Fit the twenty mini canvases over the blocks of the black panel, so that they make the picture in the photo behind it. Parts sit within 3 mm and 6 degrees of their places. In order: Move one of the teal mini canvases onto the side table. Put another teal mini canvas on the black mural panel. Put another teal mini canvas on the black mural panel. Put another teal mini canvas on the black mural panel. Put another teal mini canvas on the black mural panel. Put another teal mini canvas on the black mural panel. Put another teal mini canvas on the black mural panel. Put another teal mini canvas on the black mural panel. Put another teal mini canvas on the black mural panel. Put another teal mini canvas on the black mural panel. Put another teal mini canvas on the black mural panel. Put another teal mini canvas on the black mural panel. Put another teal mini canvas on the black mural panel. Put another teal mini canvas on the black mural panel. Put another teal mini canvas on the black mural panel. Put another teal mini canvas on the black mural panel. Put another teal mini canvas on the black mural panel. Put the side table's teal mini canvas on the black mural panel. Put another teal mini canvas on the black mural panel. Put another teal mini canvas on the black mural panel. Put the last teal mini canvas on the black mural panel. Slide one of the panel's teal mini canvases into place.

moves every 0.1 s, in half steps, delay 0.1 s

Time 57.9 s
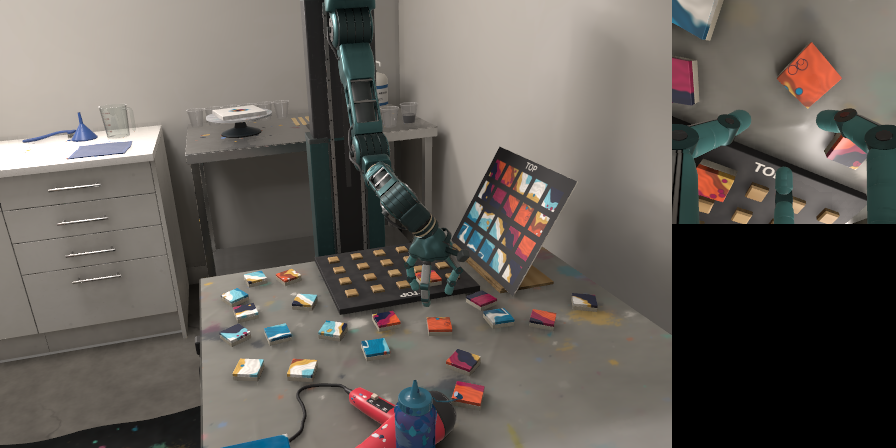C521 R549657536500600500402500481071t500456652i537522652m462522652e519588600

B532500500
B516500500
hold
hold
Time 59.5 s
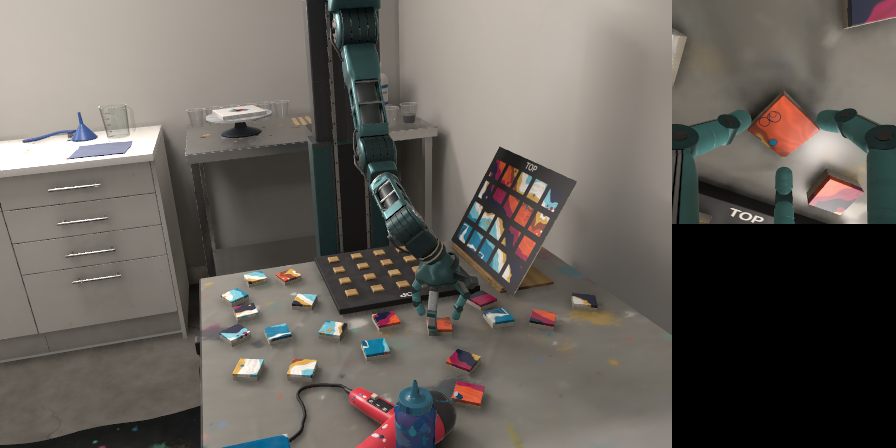C521 R550667526500600500402500480071t500456652i537522652m462522652e522586583

R500510500
hold
hold
Rt500503500i498499500m502499500
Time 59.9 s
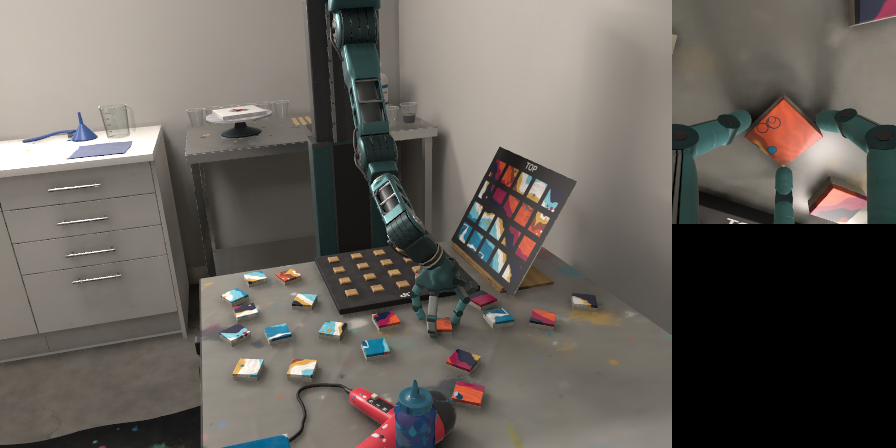C521 R550669525500600500402500480071t500456652i537522652m462522652e522585582

R500498500t500505500i496497500m504498500
Rt500505500
Rt500505500i496497500m504498500
Rt500504500i496498500m504498500
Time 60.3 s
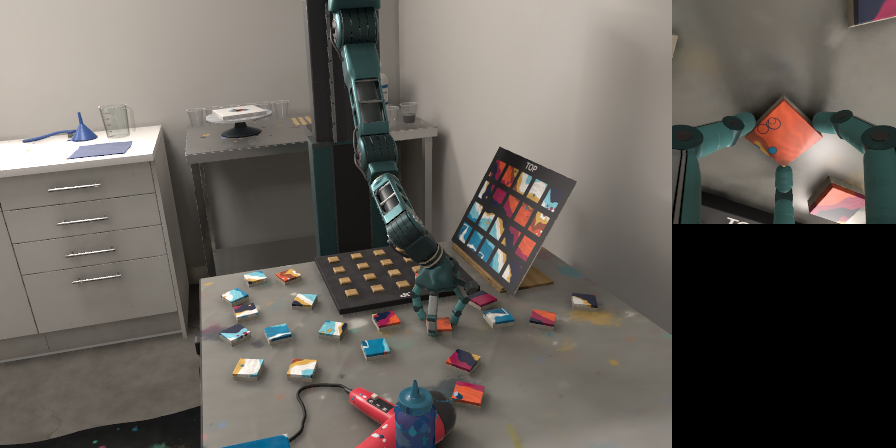C521 R550669525500600500402500480062t500461653i534520653m465520652e522585582

R500498500t500501500i499500500m501500500
R500486500t500503499i495497499m504498499
R500470500t500507498i491495497m509495498
R500452502500498500500
